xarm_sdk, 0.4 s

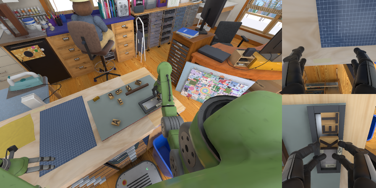R 473 -359 72, 0 0 -100, -99 -10 0, 45, tips 18 -30 147, 18 31 147, -18 15 143, -18 -16 143. L 342 403 89, 0 0 -100, 0 -100 0, 126, tips 18 74 147, 18 -74 147, -18 -74 147, -18 74 147. Base. Head -26 51. Camera 101 -33 701, 56 -27 -78, -44 -90 0
right.set_servo_cartesian([473.0, -359.0, 72.4, 179.8, 0.0, -84.2])
right.set_gripper_position(302)
right.move_thumb(18.3, -30.0, 146.9)
right.move_index(18.4, 30.8, 146.6)
right.move_middle(-18.4, 15.3, 143.4)
right.move_ring(-18.4, -15.6, 143.0)
left.set_servo_cartesian([342.1, 403.4, 89.4, 180.0, 0.1, 0.0])
left.set_gripper_position(850)
left.move_thumb(18.4, 74.0, 146.6)
left.move_index(18.4, -74.1, 146.5)
left.move_middle(-18.4, -74.1, 146.5)
left.move_ring(-18.4, 74.1, 146.5)
base.move(0.0, 0.0, 0.0)
head.move(-25.9, 51.4)

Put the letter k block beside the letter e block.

right.set_servo_cartesian([474.3, -361.3, 50.3, 176.9, 0.0, -84.2])
right.set_gripper_position(204)
right.move_thumb(18.3, -18.1, 143.6)
right.move_index(18.4, 15.3, 142.6)
right.move_middle(-18.4, 14.8, 142.7)
right.move_ring(-18.4, -15.3, 142.9)
